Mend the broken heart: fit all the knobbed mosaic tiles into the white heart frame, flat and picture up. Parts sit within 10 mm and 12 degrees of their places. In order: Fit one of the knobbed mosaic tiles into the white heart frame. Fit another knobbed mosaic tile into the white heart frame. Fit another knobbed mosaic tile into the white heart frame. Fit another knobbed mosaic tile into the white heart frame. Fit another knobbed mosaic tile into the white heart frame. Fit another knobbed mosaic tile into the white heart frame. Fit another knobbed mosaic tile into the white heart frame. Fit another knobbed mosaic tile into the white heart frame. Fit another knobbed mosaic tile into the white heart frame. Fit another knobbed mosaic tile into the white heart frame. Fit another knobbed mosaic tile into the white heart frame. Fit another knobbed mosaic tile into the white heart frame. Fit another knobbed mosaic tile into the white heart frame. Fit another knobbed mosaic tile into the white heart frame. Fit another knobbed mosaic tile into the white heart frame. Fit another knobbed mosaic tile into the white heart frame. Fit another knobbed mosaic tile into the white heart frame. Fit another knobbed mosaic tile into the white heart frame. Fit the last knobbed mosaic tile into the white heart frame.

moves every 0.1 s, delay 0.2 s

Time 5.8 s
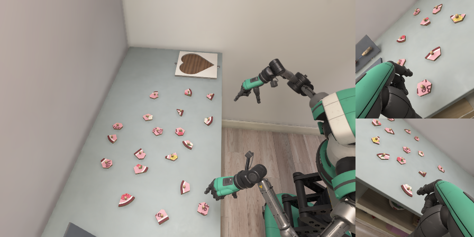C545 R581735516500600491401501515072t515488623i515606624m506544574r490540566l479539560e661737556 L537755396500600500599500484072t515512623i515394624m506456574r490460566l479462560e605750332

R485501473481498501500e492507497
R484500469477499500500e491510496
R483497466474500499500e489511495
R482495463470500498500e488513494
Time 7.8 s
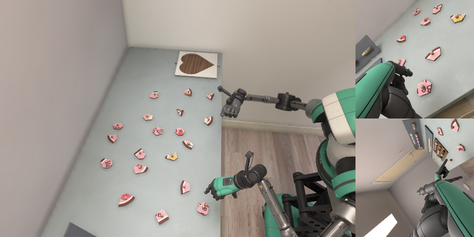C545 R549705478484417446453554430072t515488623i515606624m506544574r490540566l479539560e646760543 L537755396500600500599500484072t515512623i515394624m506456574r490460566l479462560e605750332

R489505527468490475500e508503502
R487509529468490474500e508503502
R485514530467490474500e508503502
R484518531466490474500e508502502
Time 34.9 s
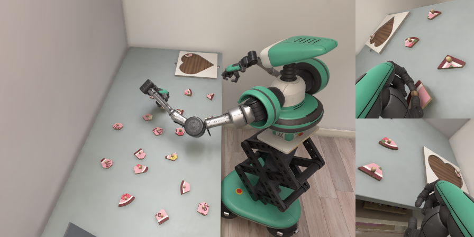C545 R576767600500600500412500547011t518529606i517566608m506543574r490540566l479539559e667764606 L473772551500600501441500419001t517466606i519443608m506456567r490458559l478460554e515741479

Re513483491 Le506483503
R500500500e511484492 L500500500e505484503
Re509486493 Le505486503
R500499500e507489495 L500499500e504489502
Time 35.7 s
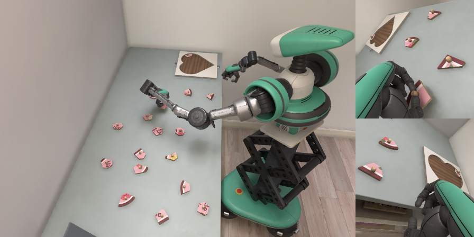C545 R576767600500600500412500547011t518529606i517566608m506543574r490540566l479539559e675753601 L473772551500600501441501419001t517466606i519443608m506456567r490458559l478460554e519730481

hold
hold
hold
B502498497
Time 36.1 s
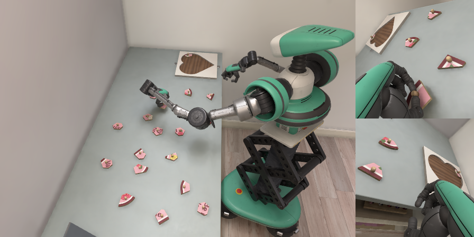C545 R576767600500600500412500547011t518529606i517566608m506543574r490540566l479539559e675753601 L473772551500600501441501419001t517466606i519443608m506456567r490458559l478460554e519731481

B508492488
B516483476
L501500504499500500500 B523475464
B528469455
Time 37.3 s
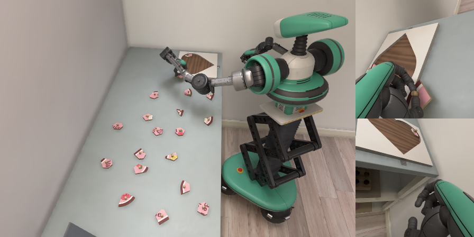C545 R613768648500600499427500568011t518529606i517566608m506543574r490540566l479539559e708753622 L501772627500600500422500438001t517466606i519443608m506456567r490458559l478460554e526730546

B517495481
B524492472
B530489465
B533488462
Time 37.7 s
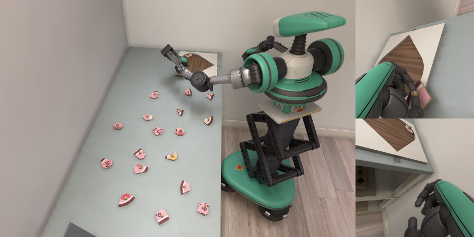C545 R618767654500600500431500572011t518529606i517566608m506543574r490540566l479539559e712753625 L504772640501600501419501442001t517466606i519443608m506456567r490458559l478460554e526730559

B534488460
B534488460
B532489462
B528490466
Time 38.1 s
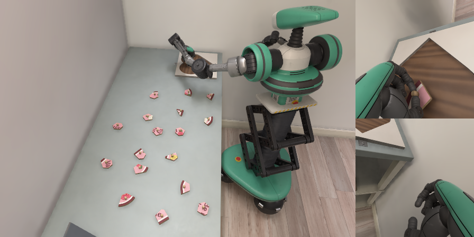C545 R630767671500600500439500579011t518529606i517566608m506543574r490540566l479539559e719753631 L516772669501600501413501451001t517466606i519443608m506456567r490458559l478460554e528730582

B523492472
Lt501497498i500502499 B517494480
B510497489
hold
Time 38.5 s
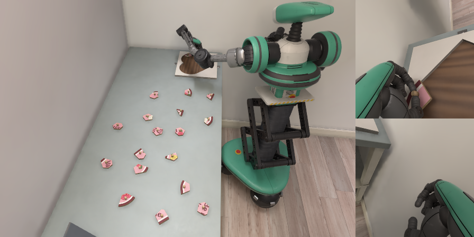C545 R643768685500600500447500585011t518529606i517566608m506543574r490540566l479539559e728753636 L529772693501600500409501459001t517466606i519443608m506456567r490458559l478460554e533730608

hold
hold
hold
hold
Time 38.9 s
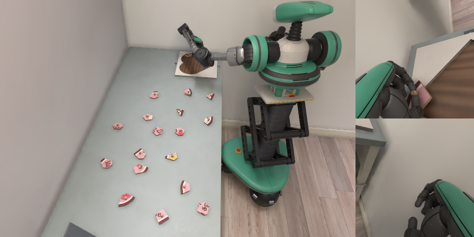C545 R644767686500600500448500585011t518529606i517566608m506543574r490540566l479539559e730753637 L530772696501600501408501460001t518466606i518443608m506456567r490458559l478460554e534730612

L498507502500504498500
L496514502500507496500
L497513502
L499509501
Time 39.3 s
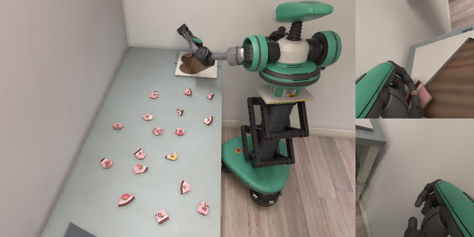C545 R644767686500600500448500585011t518529606i517566608m506543574r490540566l479539559e730753637 L530775696504600500406504465001t518465606i518443608m506456567r490458559l478460554e536730616

hold
hold
hold
L500500500
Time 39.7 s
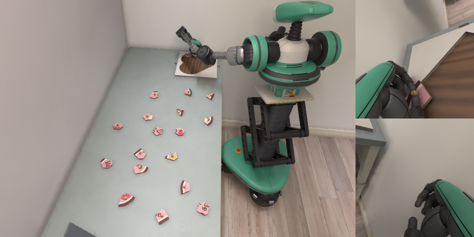C545 R644767686500600500448500585011t518529606i517566608m506543574r490540566l479539559e730753637 L529778697504600500406504466001t518465606i518443608m506456567r490458559l478460554e537730617

hold
L500501499
L500501498501500500500
L499502498
L499504499t500498500i501504498
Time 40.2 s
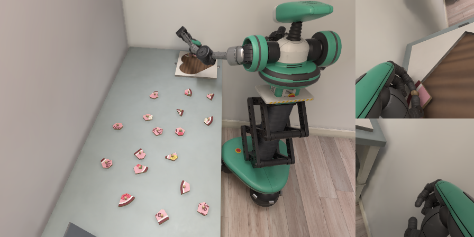C545 R644767686500600500448500585011t518529606i517566608m506543574r490540566l479539559e730753637 L529778696504600501406504466001t518465606i518443608m506456567r490458559l478460554e537731616

L500505501
L501504502
L500503501500499500500
L500503501
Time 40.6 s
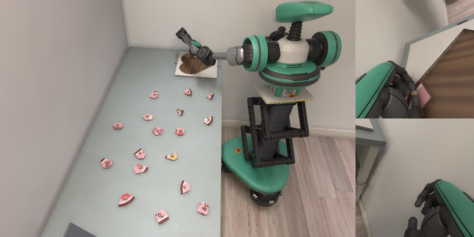C545 R644767686500600500448500585011t518529606i517566608m506543574r490540566l479539559e730753637 L529780697504600501406504466001t518466606i519443608m506456567r490458559l478460554e538731617

hold
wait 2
Lt500499500i500501500
L500502500501500500500t499500500i500501500
Lt500501500i500499500
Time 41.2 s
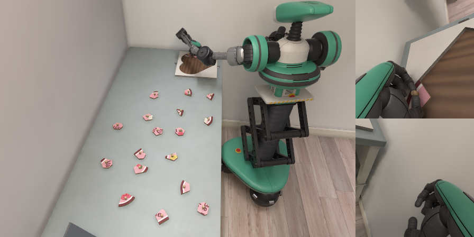C545 R644767686500600500448500585011t518529606i517566608m506543574r490540566l479539559e730753637 L529781697504600501406504465001t518466606i519443608m506456567r490458559l478460554e538731617

L500501500499500500500t500502500i500498500
L500496500t500503501i500497500
L501490500t500504501i500497500
L502483498500502500500t500504500i499494500m500500503r500500502l500500502
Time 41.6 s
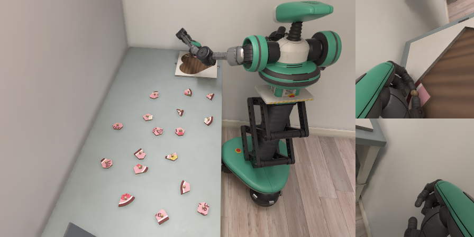C545 R644767686500600500448500585011t518529606i517566608m506543574r490540566l479539559e730753637 L529781697504600501406504465004t518468606i519441608m506456567r490458559l478460554e538731617

L503479494500505500500t500502500m500500505r500502503l501501504
L508480485500514501500m500500506r500502504
L515484476500523501500r500501504l501501503
L522489465500533501500m500500503r500500502l500500502
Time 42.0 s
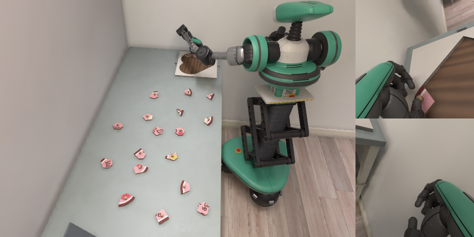C545 R644767686500600500448500585011t518529606i517566608m506543574r490540566l479539559e730753637 L531773694503600501403503475010t518471607i518435608m506457571r490460562l479461557e536730615

L526493458500541502500r500500502l500500502e488496483
L528495455500544502500r500500502e483486480
L528495454499544501500e483480481
L526496457499540500500e486479484
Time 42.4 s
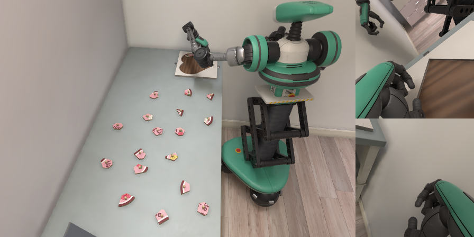C545 R644767686500600500448500585011t518529606i517566608m506543574r490540566l479539559e730753637 L540769680501600501403500523011t518471607i518435608m506457574r490460565l478461559e533730610

L522497464499534500500e490483487
L516498473499526500500e493487491
L511499482499517499500e496492495
L505500491500508499500e498496498
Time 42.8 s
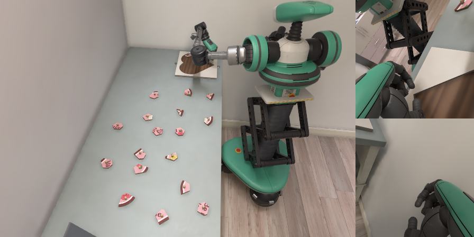C545 R644767686500600500448500585011t518529606i517566608m506543574r490540566l479539559e730753637 L551767661499600501432499574011t518471607i518435608m506457574r490460566l478461560e526720601

hold
hold
L500499500499500500500
hold
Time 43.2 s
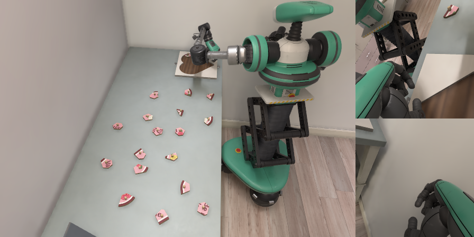C545 R644767686500600500448500585011t518529606i517566608m506543574r490540566l479539559e730753637 L552767659500600501438499578011t518471607i518435608m506457574r490460566l478461560e525719600

hold
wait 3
L500501499
hold
hold
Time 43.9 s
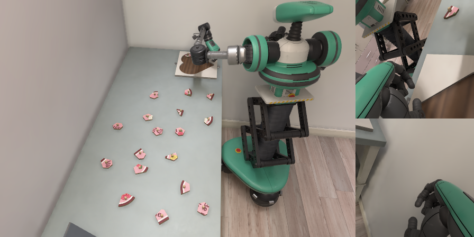C545 R644767686500600500448500585011t518529606i517566608m506543574r490540566l479539559e730753637 L552767659500600500438500578011t518471607i518435608m506457574r490460566l478461560e525719601

L500499500
hold
B497501504
B487503516
B475506532
B463508547
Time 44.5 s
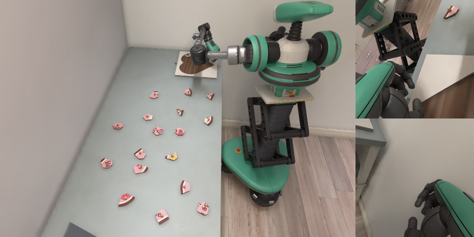C545 R643768686500600500447500585011t518529606i517566608m506543574r490540566l479539559e728753636 L551768658500600500437500578011t518471607i518435608m506457574r490460566l478461560e524719596

B454509558
B448509565
B447509567
B450509565
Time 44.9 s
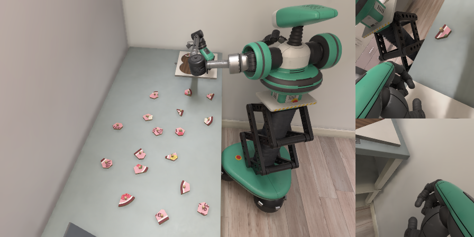C545 R624767666500600500434500576011t518529606i517566608m506543574r490540566l479539559e715753629 L538768624500600500426500567011t518471607i518435608m506457574r490460566l478461560e521719555

B456508558
B465507546
B476505531
B489503515
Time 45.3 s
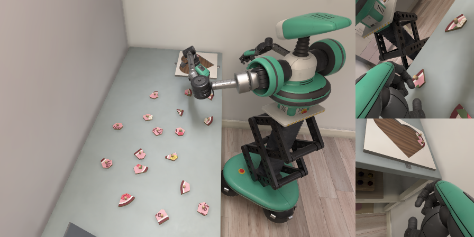C545 R609767640500600500423500563011t518529606i517566608m506543574r490540566l479539559e706753622 L530767584500600500416500554011t518471607i518435608m506457574r490460566l478461560e524719521

B496504508
B496509512
B491516523
B486523534
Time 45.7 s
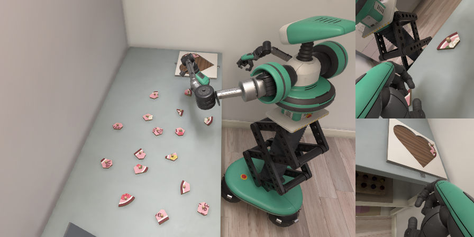C545 R603767631500600500419500558011t518529606i517566608m506543574r490540566l479539559e699753618 L529767570500600500412500548011t518471607i518435608m506457574r490460566l478461560e526719504

B482529543
L499500497501500500500 B479533550
B477536555
B476539559
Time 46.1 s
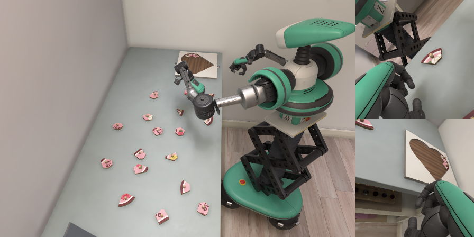C545 R588767616500600500414500550011t518529606i517566608m506543574r490540566l479539559e687753613 L520767549500600500408500540011t518471607i518435608m506457574r490460566l478461560e524719485

B475540562
B474540562
B475538560
B477536555
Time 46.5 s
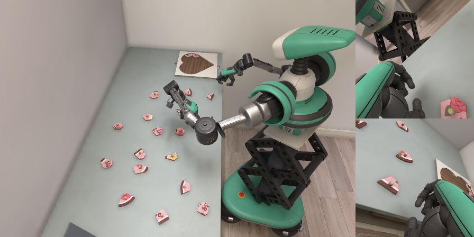C545 R562767581500600500405500532011t518529606i517566608m506543574r490540566l479539559e656753596 L508768501500600500402500520011t518471607i518435608m506457574r490460566l478461560e526719434

B480532549
B483528542
B487522533
B491515523
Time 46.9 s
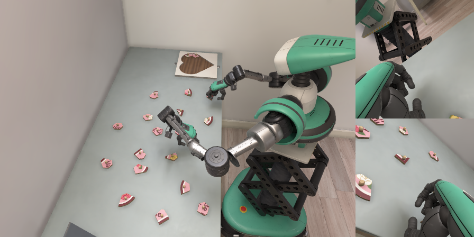C545 R546767550500600500401500516011t518529606i517566608m506543574r490540566l479539559e638753581 L506768462500600500400500504011t518471607i518435608m506457574r490460566l478461560e534719400

B496508512
B500505507
B503509512
B503514517
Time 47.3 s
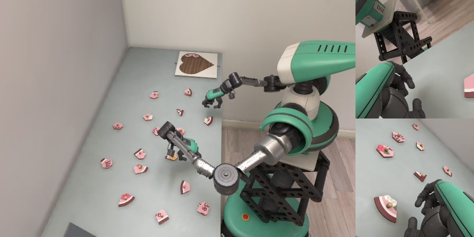C545 R542767537500600501401500510011t518529606i517566608m506543574r490540566l479539559e633753576 L507768447500600500400500498011t518471607i518435608m506457574r490460566l478461560e538719391

B502511513
hold
B500501501
B501501501
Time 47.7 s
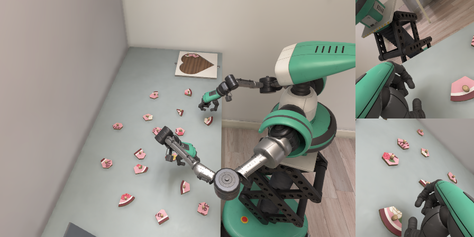C545 R535767530500600501400500506011t518529606i517566608m506543574r490540566l479539559e626753572 L504768439500600500400500494011t518471607i518435608m506457574r490460566l478461560e538719384

B501502503
B501504505
B501505506
B501506506
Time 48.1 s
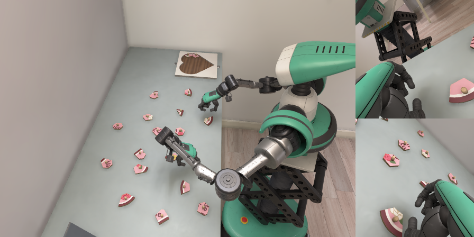C545 R535767530500600500400500506011t518529606i517566608m506543574r490540566l479539559e624753571 L505767439499600500400499494011t518471607i518435608m506457574r490460566l478461560e538719382

B502506507
B502507508
B502507509
B502508510
